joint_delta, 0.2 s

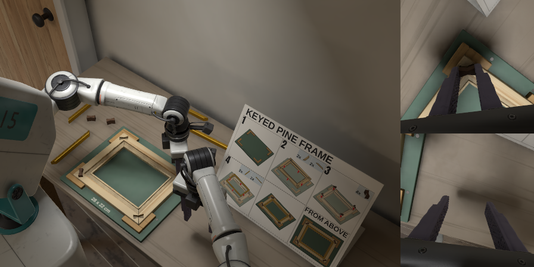R joints 101 37 -93 102 -80 92 -134, 450 -150 939, 0 0 -100, 32 -95 0, 64. L joints 102 9 -104 67 -74 84 18, 538 35 907, 0 0 -100, -60 -80 0, 27. Torso joints 310. Base. Camera 0 -657 2071, 44 49 -75, 74 -68 -1

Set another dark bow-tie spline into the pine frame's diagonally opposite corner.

L496500498499498497498473 B500500500
